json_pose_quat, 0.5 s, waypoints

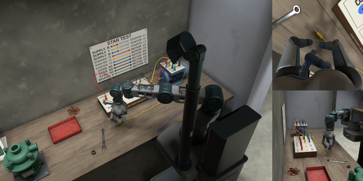R 446 277 833, 0 0 -100, 0 -100 0, 0, tips 0 -35 158, 20 0 157, 0 -24 98, -20 0 157. Base. Camera -532 624 2006, 67 -32 -67, -49 -87 -7
{"arm": {"position": [0.446, 0.277, 0.833], "rotation": [0.001, 1.000, 0.002, 0.001], "gripper": 0.000, "thumb": [0.000, -0.035, 0.158], "index": [0.020, 0.000, 0.157], "middle": [0.000, -0.024, 0.098], "ring": [-0.020, 0.000, 0.157]}, "base": [0.000, 0.000, 0.000]}

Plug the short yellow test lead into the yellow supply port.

{"arm": {"position": [0.460, 0.281, 0.818], "rotation": [-0.016, 1.000, 0.006, -0.002], "index": [0.019, 0.000, 0.157]}}
